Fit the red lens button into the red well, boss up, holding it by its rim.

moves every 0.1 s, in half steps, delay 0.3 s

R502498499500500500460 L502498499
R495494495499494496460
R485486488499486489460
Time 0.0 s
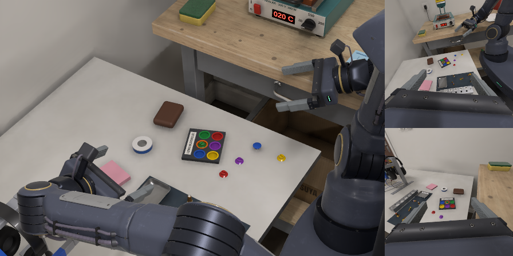C545 R539749527408534521521495598110e588666469 L458728452549547573573524436110e495677373

R471482477497478482460
R462484471496474478460
R459494468496472476462
R457504467498470477500
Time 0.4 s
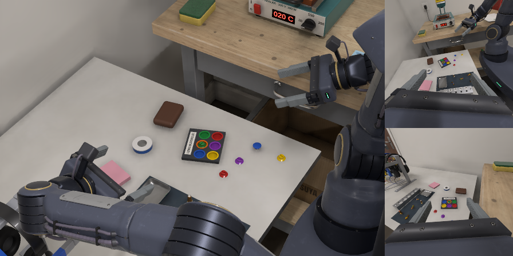C545 R537748525409539515514495599080e588666466 L458728452549547573573524436110e495677373

R459516468498470477500
R463524469498470477500
R466532472501470475500
R468536474503470476500
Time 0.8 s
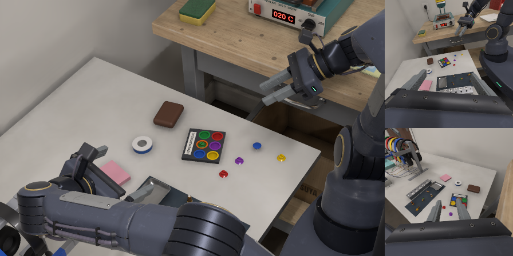C545 R527747519416554495492497600035e590667461 L458728452549547573573524436110e495677373

R471540476504472476500
R475544479505472474500
R476548481507472475500
R480548484509472475500
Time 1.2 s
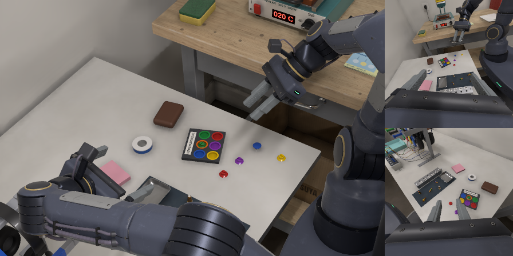C545 R520755513430569479471500596035e591666471 L458728452549547573573524436110e495677373

R481548486511472476500
R482548489513472477500
R484550491517474478500
R483550493518474478500
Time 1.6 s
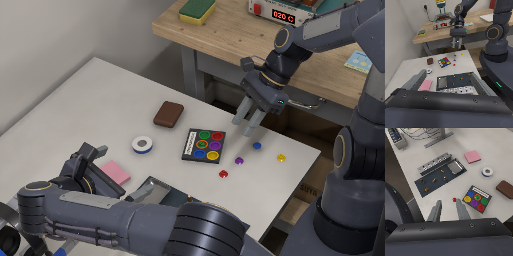C545 R514765509450581470452503588035e591667487 L458728452549547573573524436110e495677373

R485550496522476479500
R484552500526478482500
R485552502529480485500
R486552505533482486500e438528545
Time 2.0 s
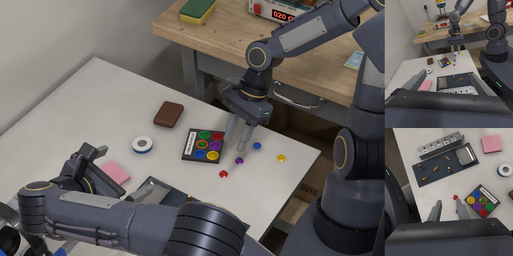C545 R510776507471591472436503577035e589673509 L458728452549547573573524436110e495677373

R488550507533484486500
R489552509530486483500
R491544510522490481500
R494536507510494480500
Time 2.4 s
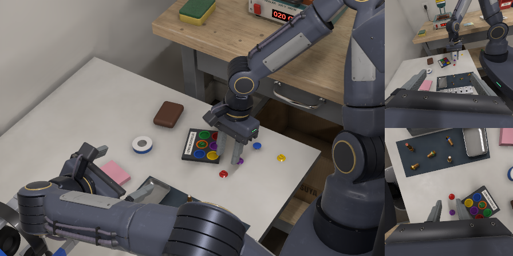C545 R507787508485598489425496566035e578680522 L458728452549547573573524436110e495677373

R499522502502498484500
hold
hold
hold
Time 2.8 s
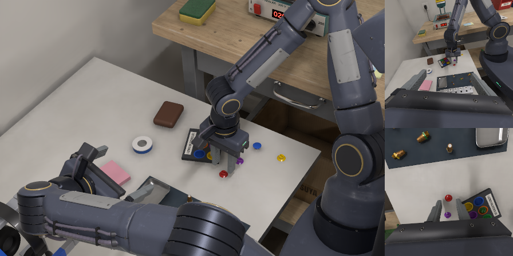C545 R505796510499600500421499561035e563686528 L458728452549547573573524436110e495677373

hold
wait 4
R501502498
R499508498
R499510498
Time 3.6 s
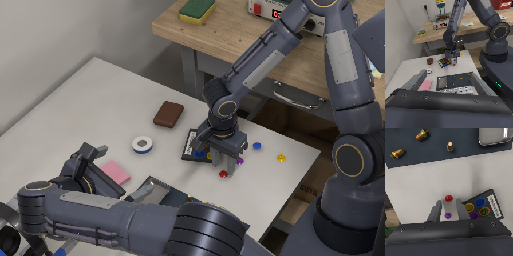C545 R505797510500600500421500561035e561687529 L458728452549547573573524436110e495677373

R498510499
R498510499
R500510500
R502510499
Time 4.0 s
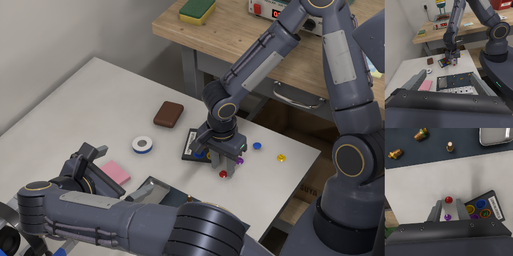C545 R504799509500600500421500561035e560688529 L458728452549547573573523436110e495677373

R502510499
R500510500
R500510500
R502510499
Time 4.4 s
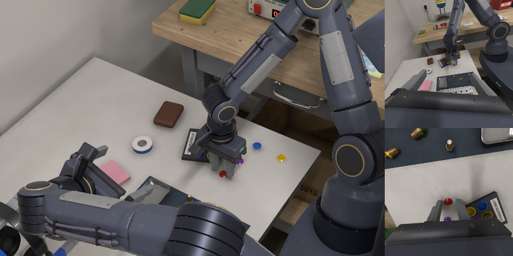C545 R504801509500600500421500561035e558689530 L458728452549547573573523436110e495677373

R502512499
R502498499
hold
hold
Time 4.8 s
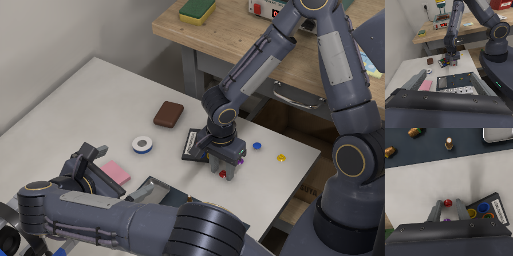C545 R504803509500600500421500561035e557690530 L458728452549547573573524436110e495677373

hold
hold
hold
R500500500
R500502500500500500497
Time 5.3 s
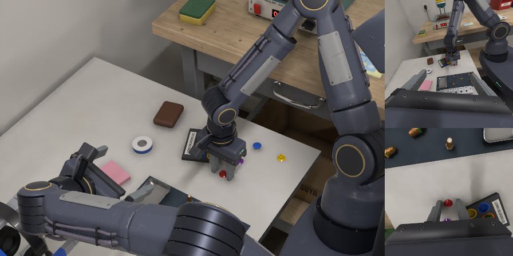C545 R504803509500600500421500561035e557690530 L458728452549547573573524436110e495677373

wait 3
R502502499500500500497
hold
R502502499500500500497
hold
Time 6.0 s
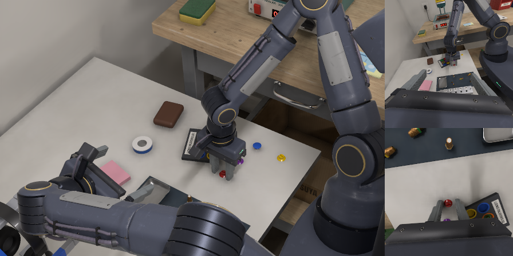C545 R504803509500600500421500561029e557690530 L458728452549547573573523436110e495677373

R502502499500500500497
hold
R502502501500500500497
hold
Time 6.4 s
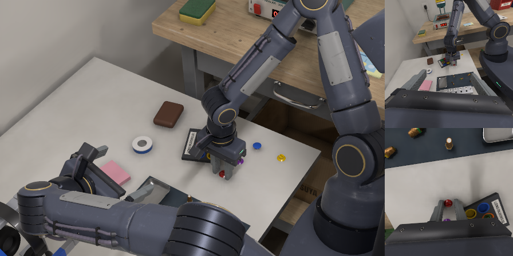C545 R504803509500600500421500561023e557690530 L458728452549547573573523436110e495677373

R502502501500500500497
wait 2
R501484502
R501466511500502500500
R499450535500504500500
R498446560500506500500
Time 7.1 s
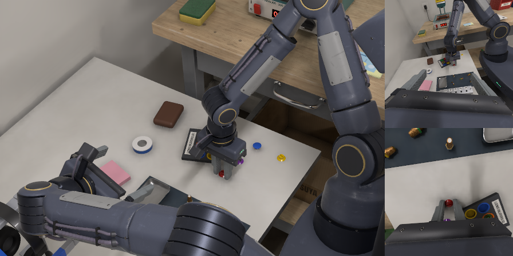C545 R504803509500600500421500561021e557690530 L458728452549547573573523436110e495677373

R497458578500506500500
R497476586500506500500e525508515
R496500590500508500500
R497516586500508500500
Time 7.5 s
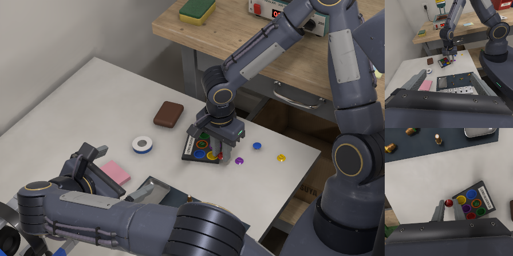C545 R504793519500600500423500563021e564686528 L458728452549547573573524436110e495677373

R498528562500506500500
R501532535502504501500
R500522515
hold
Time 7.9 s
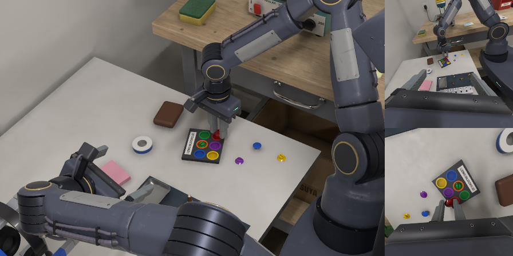C545 R503793537500600499426501567021e567689532 L458728452549547573573523436110e495677373

hold
hold
R501500498
R498504499
R496508499
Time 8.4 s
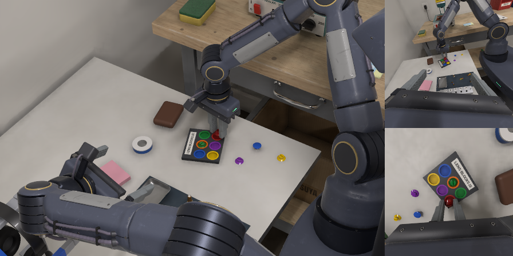C545 R503797540500600500427500568021e566692535 L458728452549547573573523436110e495677373

R494510500
R496508499
R500506500
R502506499
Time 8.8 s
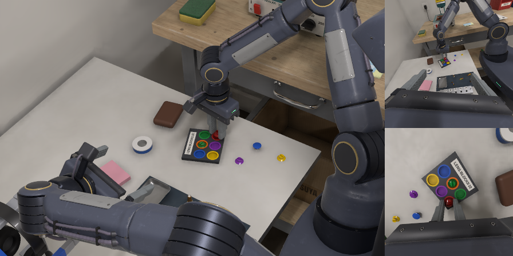C545 R502799540500600500427500568021e565692535 L458728452549547573573523436110e495677373

R502506499
R501504498
R501498498
hold
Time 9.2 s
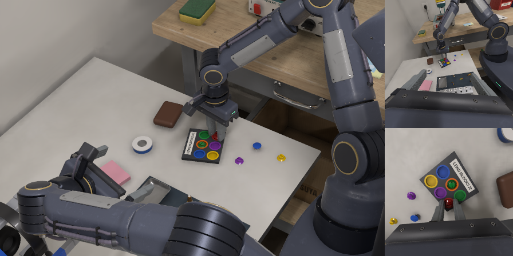C545 R502800540500600500427500568021e564693536 L458728452549547573573523436110e495677373

hold
hold
R502498501
hold
hold
R501498498500500500505
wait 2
R502500501500502500500
R502498501
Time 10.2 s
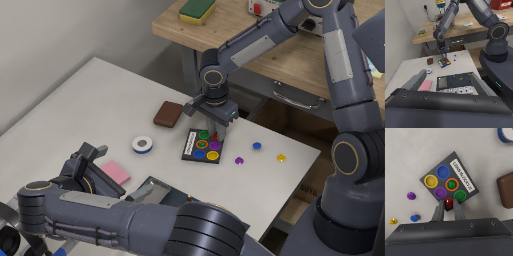C545 R502800540500600500427500568021e563694536 L458728452549547573573523436110e495677373

R502482499
R502460499501500502518
R504434495506500508500
R508418492512500516500
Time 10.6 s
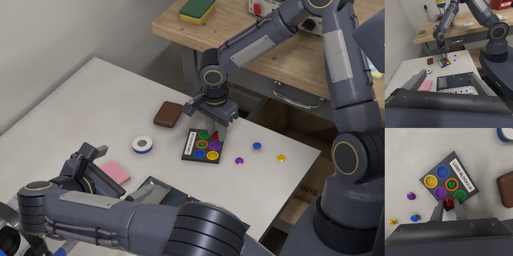C545 R502800540500600500427500569026e563694536 L458728452549547573573523436110e495677373

R511418489519500522500
R516432488522500525500
R514452487520498524500
R513464491518500524500
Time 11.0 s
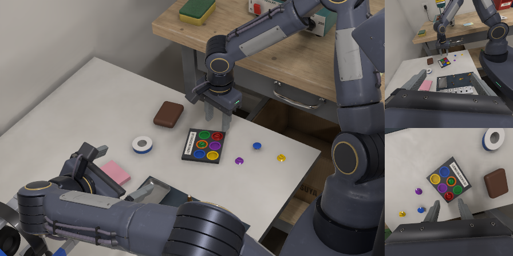C545 R503786539492599506428490568044e570686529 L458728452549547573573523436110e495677373

R508480494512500516500
hold
R501498498
hold
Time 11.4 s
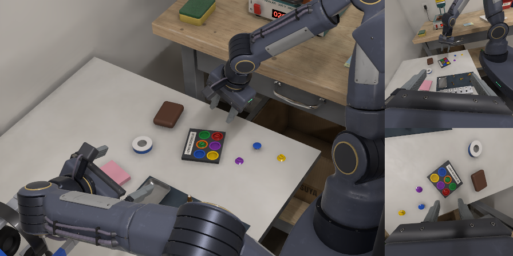C545 R505776537476595521431468565044e581676515 L458728452549547573573523436110e495677373

hold
hold
hold
hold
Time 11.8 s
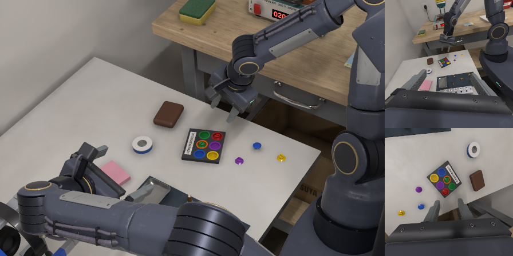C545 R505776537475594521431467565044e583675513 L458728452549547573573523436110e495677373

hold
hold
hold
hold
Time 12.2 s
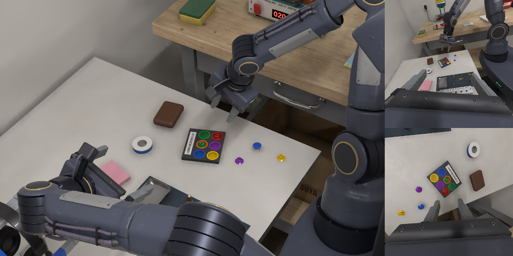C545 R505776537475594521431467565044e583675513 L458728452549547573573523436110e495677373

hold
hold
hold
hold
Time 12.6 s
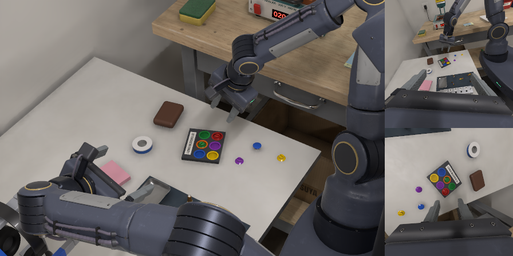C545 R505776537475594521431467565044e583675513 L458728452549547573573523436110e495677373

done
